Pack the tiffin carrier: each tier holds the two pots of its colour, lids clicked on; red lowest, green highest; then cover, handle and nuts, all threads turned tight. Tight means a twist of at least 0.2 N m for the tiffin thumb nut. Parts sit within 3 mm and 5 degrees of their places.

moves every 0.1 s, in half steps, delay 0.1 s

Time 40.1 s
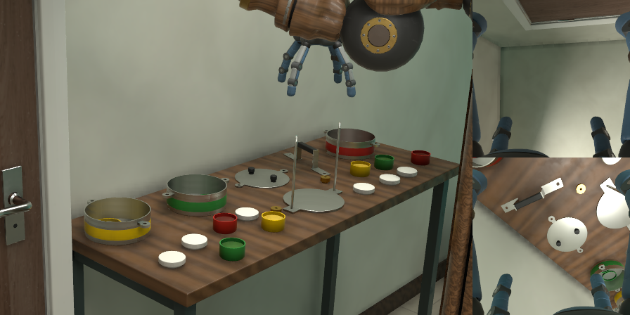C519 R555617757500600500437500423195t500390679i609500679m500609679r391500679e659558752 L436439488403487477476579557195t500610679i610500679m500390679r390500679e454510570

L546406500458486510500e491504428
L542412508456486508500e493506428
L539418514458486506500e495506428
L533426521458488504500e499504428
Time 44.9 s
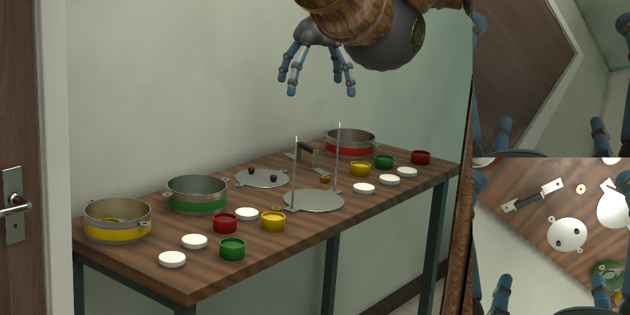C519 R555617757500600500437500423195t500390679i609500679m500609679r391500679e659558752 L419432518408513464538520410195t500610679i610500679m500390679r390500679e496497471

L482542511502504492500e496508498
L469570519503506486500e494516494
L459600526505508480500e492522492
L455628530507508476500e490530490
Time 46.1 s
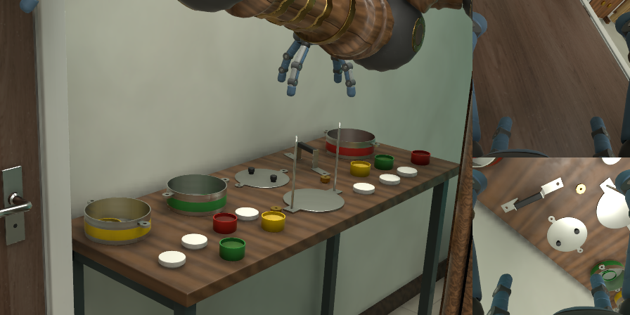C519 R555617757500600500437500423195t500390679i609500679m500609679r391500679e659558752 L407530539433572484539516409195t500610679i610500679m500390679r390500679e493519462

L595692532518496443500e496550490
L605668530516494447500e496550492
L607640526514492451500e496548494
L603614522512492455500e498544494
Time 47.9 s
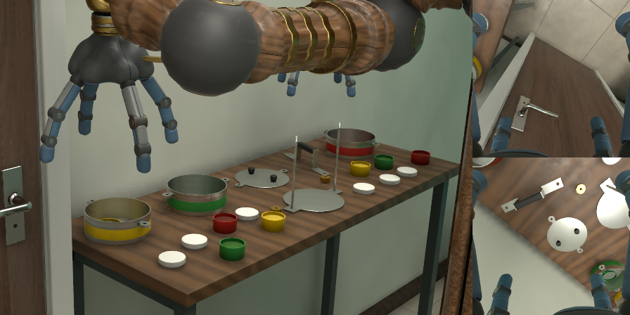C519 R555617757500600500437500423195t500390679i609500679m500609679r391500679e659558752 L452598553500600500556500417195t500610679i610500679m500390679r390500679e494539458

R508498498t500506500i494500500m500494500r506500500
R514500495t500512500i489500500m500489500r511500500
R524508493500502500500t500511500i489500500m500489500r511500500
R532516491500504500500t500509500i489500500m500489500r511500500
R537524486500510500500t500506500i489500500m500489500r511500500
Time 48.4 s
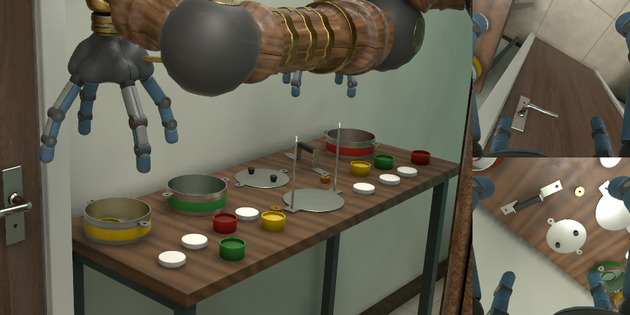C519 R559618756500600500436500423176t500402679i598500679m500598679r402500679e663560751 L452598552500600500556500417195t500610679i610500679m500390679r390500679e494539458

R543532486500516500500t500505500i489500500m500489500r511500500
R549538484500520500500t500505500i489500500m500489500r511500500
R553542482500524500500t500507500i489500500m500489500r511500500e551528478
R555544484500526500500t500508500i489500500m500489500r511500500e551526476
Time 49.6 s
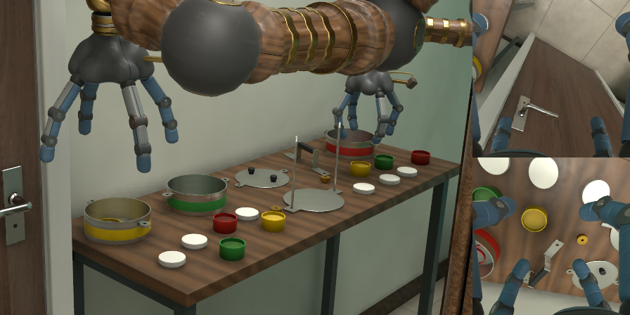C519 R592648745499600500404499473106t500431679i557500679m500557679r443500679e697581730 L452598553500600500556500417195t500610679i610500679m500390679r390500679e494539458

R549548484500522500500t500512500i494500500m500494500r506500500
R545546484500518500500t500513500i495500500m500495500r505500500e536520461
R539542486500512500500t500505499i498500499m500498499r502500499
R532534491500506500500t500508497i485500495m500485495r515500495
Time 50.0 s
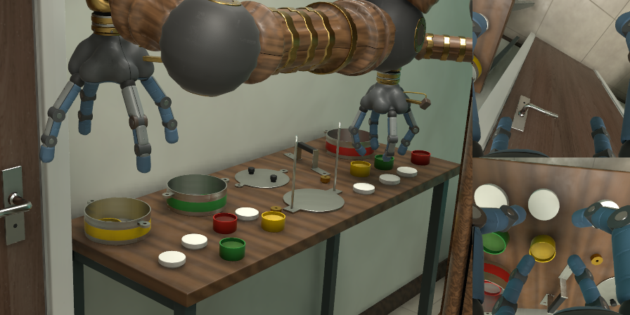C519 R601657742500600500401500487084t500445679i549500679m500549679r451500679e703586723 L452598553500600500556500417195t500610679i610500679m500390679r390500679e494539458

R526528491t500503500i499500500m500499500r501500500
R516520493t500503501
R510514496t500502501
hold
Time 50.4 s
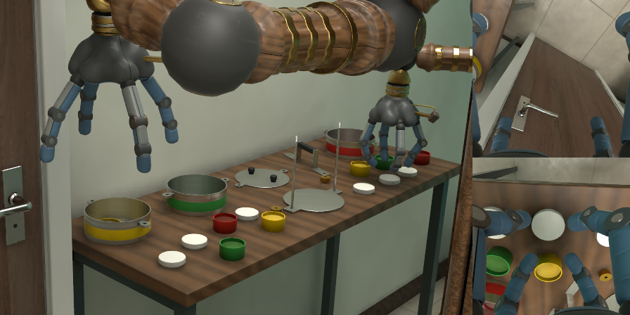C519 R606664740499600500401499490073t500451679i544500678m500544678r456500678e708588717 L452598553500600500556500417195t500610679i610500679m500390679r390500679e494539458

R502502500
Rt500501500
hold
hold
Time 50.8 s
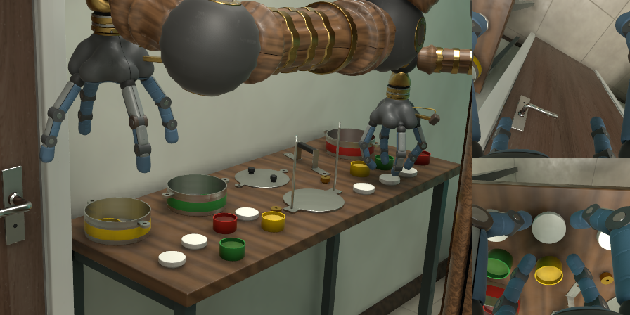C519 R607665741500600500401500490073t500453679i546500679m500546679r454500679e708589717 L452598553500600500556500417195t500610679i610500679m500390679r390500679e494539458

hold
R502498498
R504498498
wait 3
R502510500
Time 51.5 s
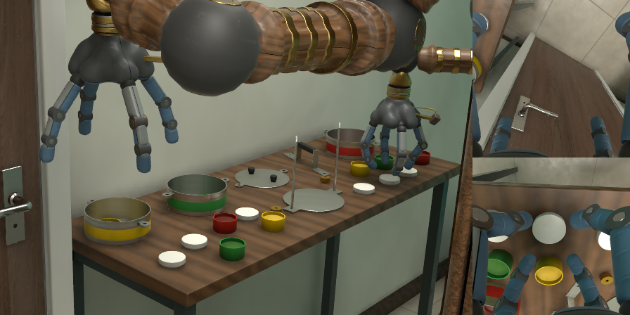C519 R607665740500600500401500490073t500453679i546500679m500546679r454500679e708589717 L452598553500600500556500417195t500610679i610500679m500390679r390500679e494539458

R504522502500500498500
R506530502
R504532500
R502528500e498500502
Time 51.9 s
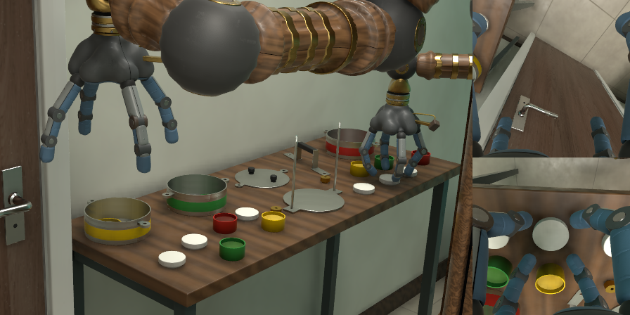C519 R608670741501600500401501490073t500453679i546500679m500546679r454500679e708590716 L452598553500600500556500417195t500610679i610500679m500390679r390500679e494539458

R502520500e498488508
R502508500e500490506
Re500496504
hold
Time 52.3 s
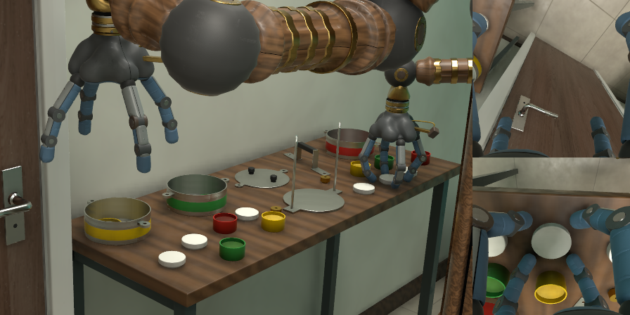C519 R608674741501600500401501490073t500453679i546500679m500546679r454500679e708589717 L452598553500600500556500417195t500610679i610500679m500390679r390500679e494539458

hold
hold
R502504498
R502508498
R502500500
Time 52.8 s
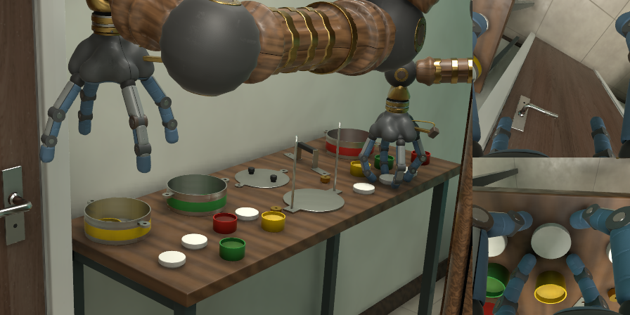C519 R608674741501600500401500490073t500453679i546500679m500546679r454500679e708589717 L452598553500600500556500417195t500610679i610500679m500390679r390500679e494539458

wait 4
Rm500501500
Ri499500500m500499500r501500500
Rt500506500i493500500m500494500r506500500
Rt500511500i488500500m500488500r512500500
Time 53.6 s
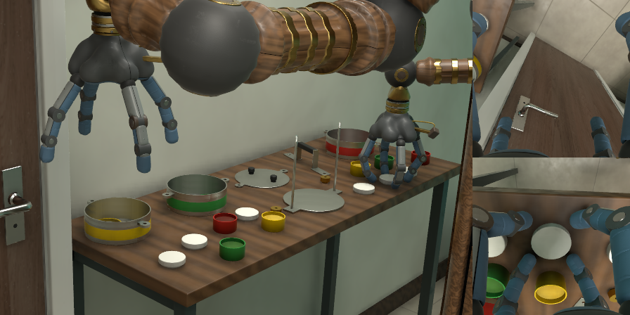C519 R608674741500600500401500490071t500455679i545500679m500545679r455500679e708589717 L452598553500600500556500417195t500610679i610500679m500390679r390500679e494539458

R500502498500500502500t500512500i487500500m500488500r512500500
Rt500512500i487500500m500488500r513500500
R502502500t500501500i497500499m500498499r503500499
Rt500508495i486500493m500486493r515500493
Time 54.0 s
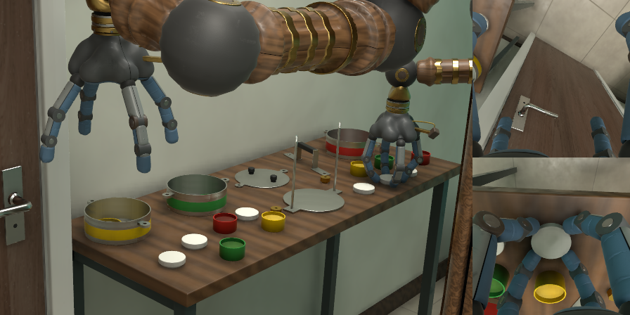C519 R607674741500600500401500490050t500466680i534500680m500535680r465500680e708590717 L452598552500600500556500417195t500610679i610500679m500390679r390500679e494539458

Rt500519489i470500483m500470483r530500483
Rt500528484i459500474m500460475r541500475
Rm500461476
R502488500i461500476m500462477r539500476
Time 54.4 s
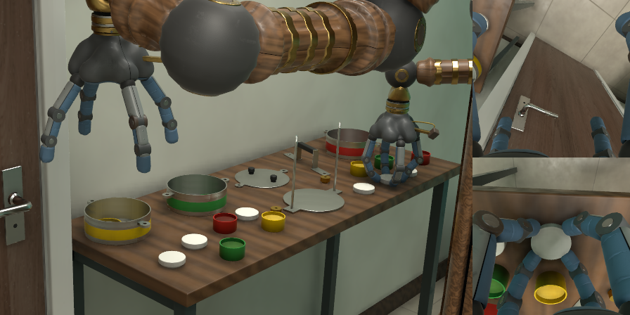C519 R607675741500600500401500490046t500467677i533500678m500533677r467500678e708590717 L452598553500600500556500417195t500610679i610500679m500390679r390500679e494539458

R504472502
R517458521
R536450551
R555450576
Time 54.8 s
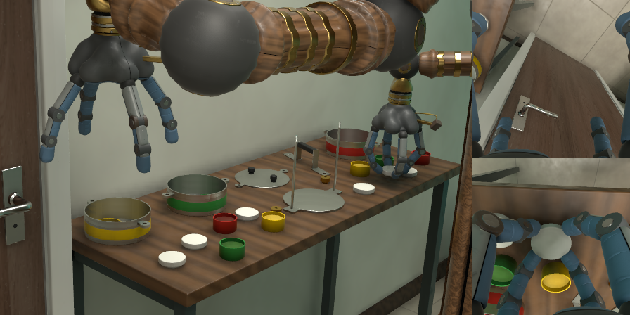C519 R610668745500600500401500490046t500467677i533500678m500533677r467500678e709587717 L452598553500600500556500417195t500610679i610500679m500390679r390500679e494539458

R566456591
R570464599
R572472601
R568480597e508466504
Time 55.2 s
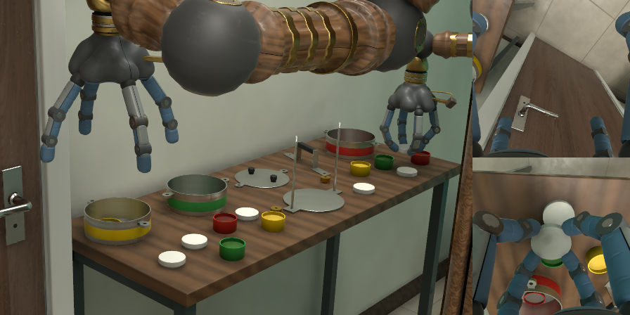C519 R624659765499600499401499490046t500467677i533500678m500533677r467500678e714577716 L452598553500600500556500417195t500610679i610500679m500390679r390500679e494539458

R562486592
R549494572
R534504545
R519506521
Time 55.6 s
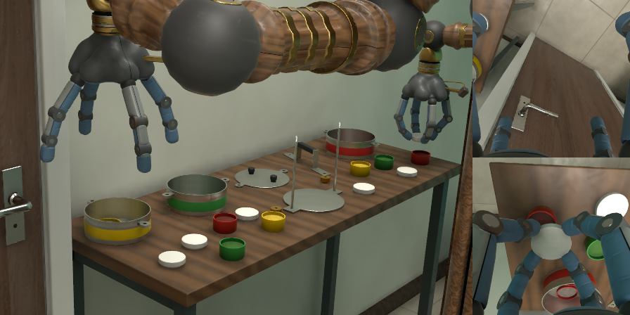C519 R636657784499600499401499490046t500467677i533500678m500533677r467500678e715572717 L452598553500600500556500417195t500610679i610500679m500390679r390500679e494539458

R506502506
hold
hold
hold
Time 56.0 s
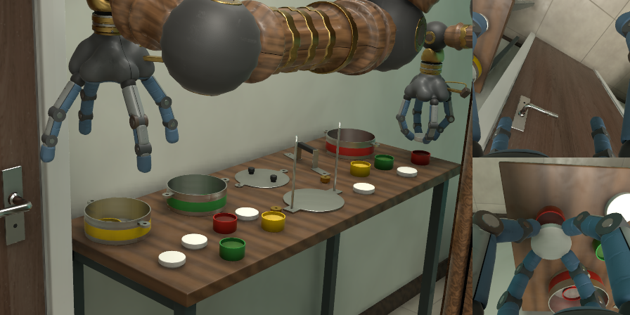C519 R637658786500600500401500490046t500467677i533500678m500533677r467500678e715573717 L452598553500600500556500417195t500610679i610500679m500390679r390500679e494539458

R502502498502500500500
R502514498
R502528498
R502536500500500498500
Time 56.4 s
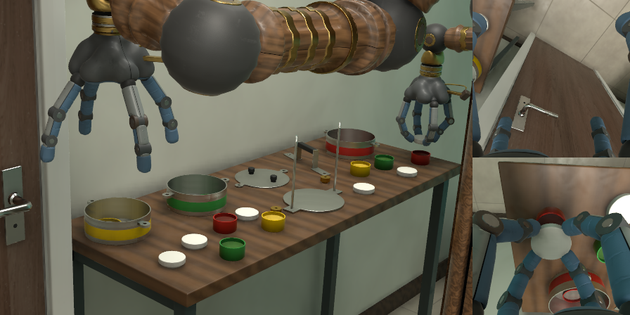C519 R638661786500600500401500490046t500467677i533500678m500533677r467500678e715575717 L452598553500600500556500417195t500610679i610500679m500390679r390500679e494539458

R502536498
R502528498
R502518498e498504500
R502514498
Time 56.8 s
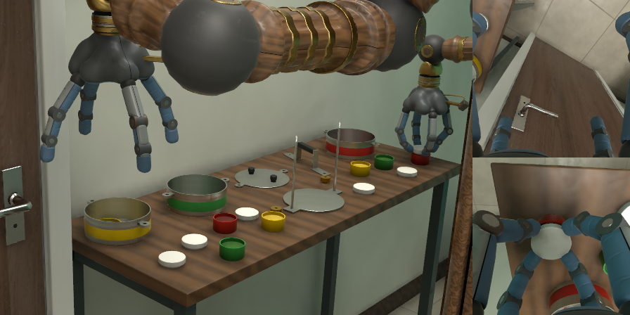C519 R638668786501600500401501490046t500467677i533500678m500533677r467500678e713577717 L452598553500600500556500417195t500610679i610500679m500390679r390500679e494539458

R502514498
R502518498
R502522498
hold
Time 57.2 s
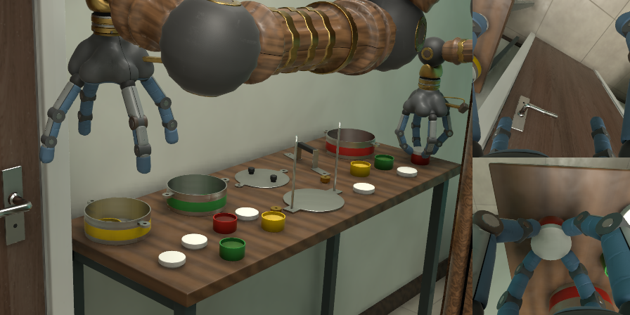C519 R638668786500600501401501490046t500467677i532500677m500533677r467500678e713578717 L452598552500600500556500417195t500610679i610500679m500390679r390500679e494539458

hold
R502520498
hold
R502518498
R502506498
R500492498
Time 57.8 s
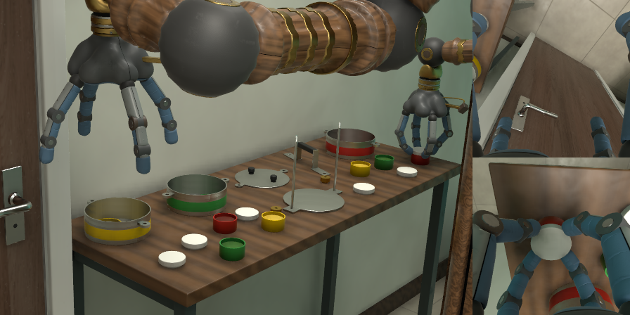C519 R638668786501600501401501490046t500467677i532500677m500533677r467500678e713578717 L452598552500600500556500417195t500610679i610500679m500390679r390500679e494539458

R492474500
R478456505500502498500
R453444514496502494500
R429438521492502490500e435458575
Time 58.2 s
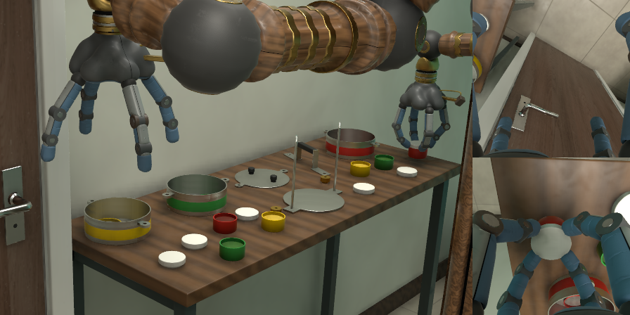C519 R634662787502600500400502491046t500467677i532500678m500533677r467500678e712576719 L452598553500600500556500417195t500610679i610500679m500390679r390500679e494539458

R411440528487504486500e407456590
R403442532485504485500e388462591
R397450532487504484500e377468583
R399460532487504484500e369474573
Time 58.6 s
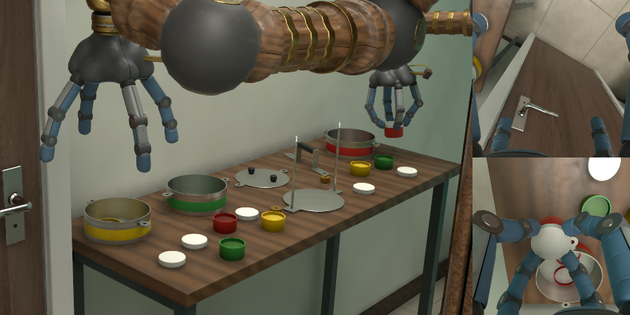C519 R611648794513598489401513493046t500467677i532500678m500533677r467500678e686566741 L452598553500600500556500417195t500610679i610500679m500390679r390500679e494539458

R407480528490502488500e376488557
R421502525496502492500e395500538
R453520514e433510521
R482526505500500500500
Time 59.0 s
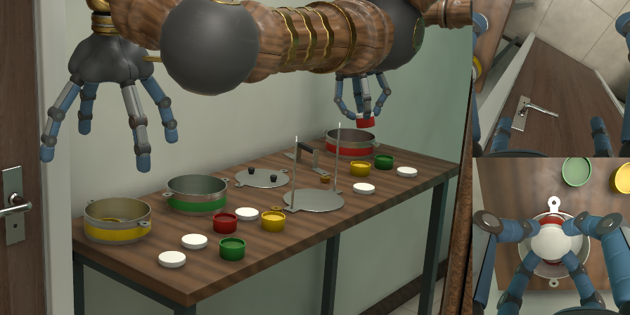C519 R595647799520597483402519494046t500467677i532500678m500533677r467500678e667564749 L452598553500600500556500417195t500610679i610500679m500390679r390500679e494539458

R500518500
hold
hold
hold
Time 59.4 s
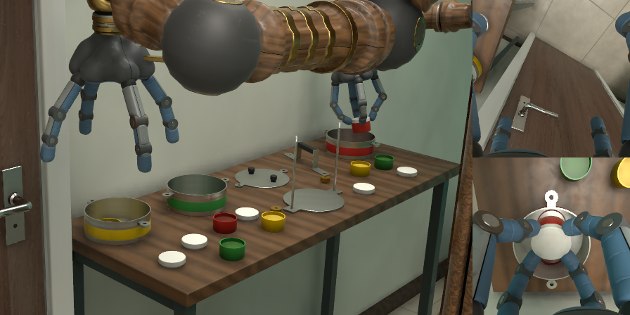C519 R594650800519597483402519494046t500467677i532500678m500533677r467500678e663566750 L452598553500600500556500417195t500610679i610500679m500390679r390500679e494539458

R500514498
R500532498
R500546498
R500552500
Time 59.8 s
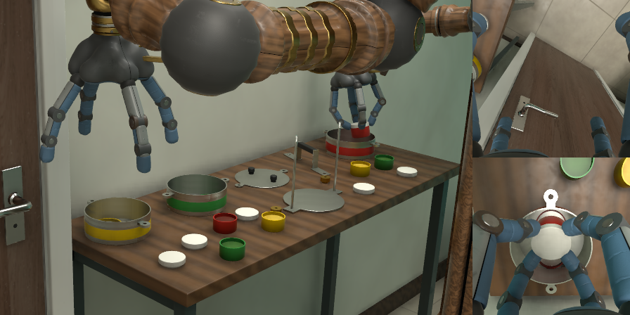C519 R594656800519597483402519494046t500467677i532500678m500533677r467500678e663568750 L452598553500600500556500417195t500610679i610500679m500390679r390500679e494539458

R502546498e488522498
R502532498e490512500
R498518500
R498512500t500520490i470500484m500470484r531500484
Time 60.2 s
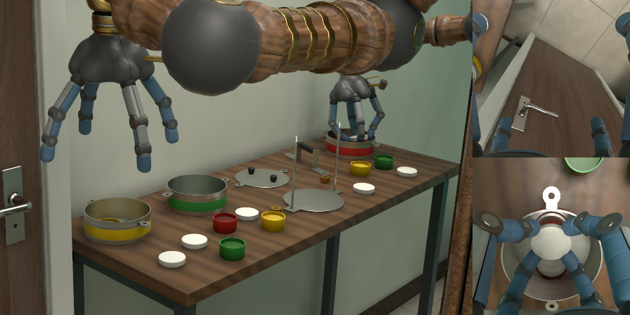C519 R594665800519597483402519494046t500467677i532500678m500533677r467500678e661573749 L452598553500600500556500417195t500610679i610500679m500390679r390500679e494539458

R500506500t500507497i489500496m500489496r511500496
Rt500499500i501500500m500501500r499500500
R502498498t500499500
Rt500499499i501500499m500501499r499500499
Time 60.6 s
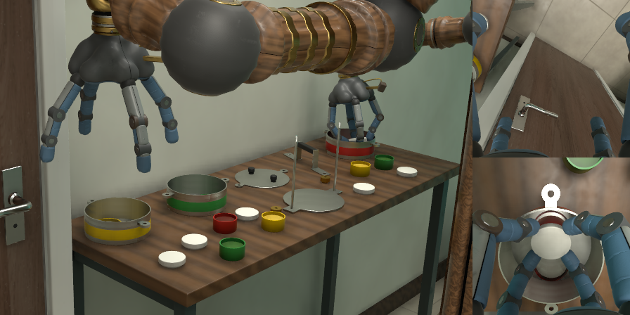C519 R593666800519597483402519494050t500465678i534500678m500535678r465499678e660574749 L452598553500600500556500417195t500610679i610500679m500390679r390500679e494539458

Rt500498499i501500499m500501499r499500499
Rt500498500i502500500m500502500r498500500
Rt500498500i502500500m500502500r498500500
Rt500499500i502500500
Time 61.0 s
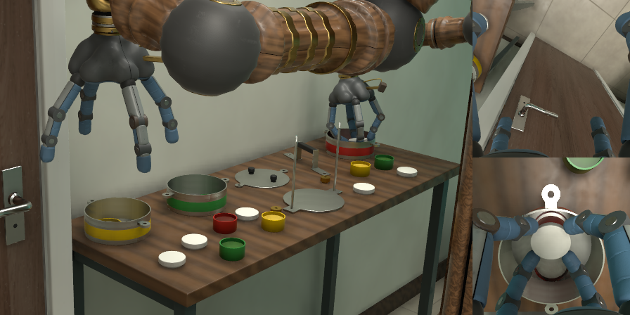C519 R593666800519597483402519494054t500463677i536500678m500536677r463500678e660574749 L452598553500600500556500417195t500610679i610500679m500390679r390500679e494539458

Ri502500500
hold
hold
hold
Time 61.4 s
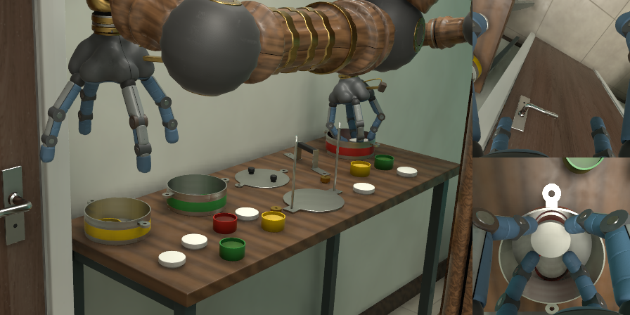C519 R593666800519597483402519494056t500462677i538500678m500537677r462500678e660574749 L452598553500600500556500417195t500610679i610500679m500390679r390500679e494539458

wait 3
R502492498
R502486498t500496500i505500500m500504500r496500500
R502480498t500495501i506500501m500506501r494500501
R502474498t500495501i506500501m500506501
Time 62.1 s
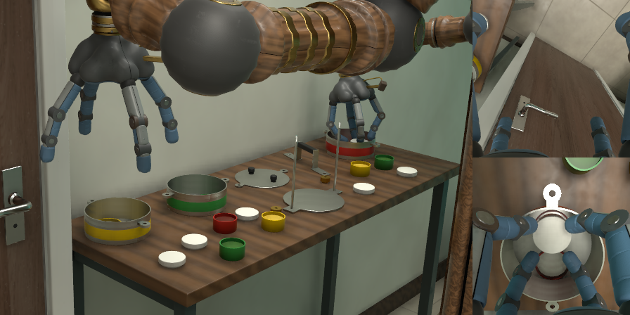C519 R594665800519597483402519494057t500461677i539500678m500538677r461500678e661574749 L452598553500600500556500417195t500610679i610500679m500390679r390500679e494539458

R504460494t500497501
R511450482t500498501
R534460451504502506500r499500500e569478483
R557480422508504510500
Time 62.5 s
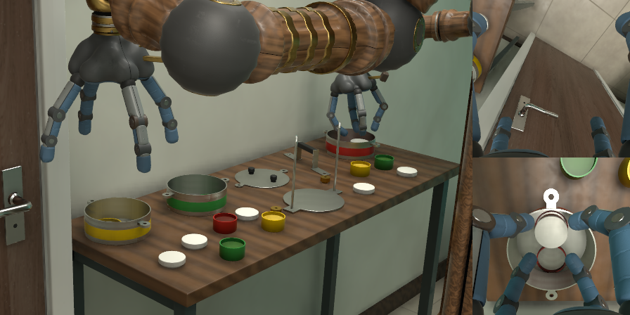C519 R594657798519597483402519494067t500456678i544500679m500544678r456500679e664570749 L452598553500600500556500417195t500610679i610500679m500390679r390500679e494539458

R570492405511504514500
R570500401513506516500m500501500
R568510401513508516500e623518417
R566518401513506516500
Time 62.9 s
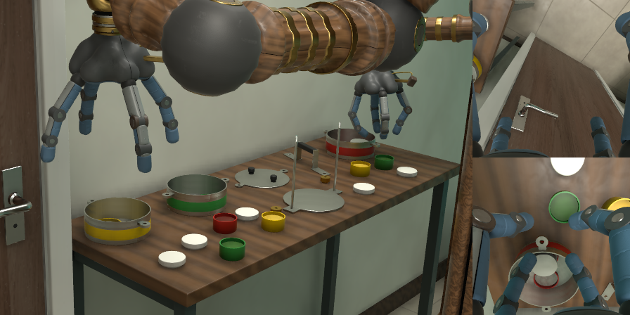C519 R610655777508599494400508499069t500456679i544500679m500544678r456500679e699572731 L452598552500600500556500417195t500610679i610500679m500390679r390500679e494539458

R559522412508504512500
R549528428504504508500
R532530455
R517528477
